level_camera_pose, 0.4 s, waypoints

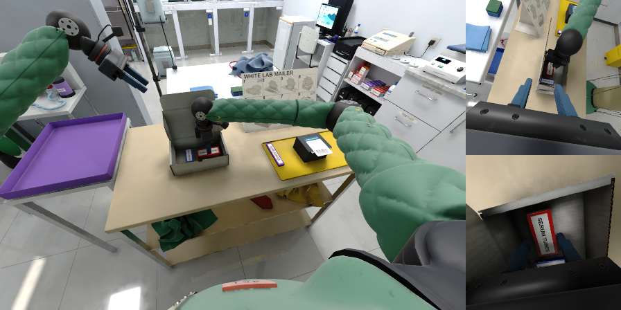R -115 569 573, -1 100 5, 24 5 -97, 55. L -313 280 588, 60 79 15, 24 0 -97, 45. Base. Head -14 47. Camera 1442, 0 74 67, 100 0 0
R471642393499600505524505403055 L422570397560579515524500403045 B500500500 E500500

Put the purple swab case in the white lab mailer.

R481617392499600505524505403039
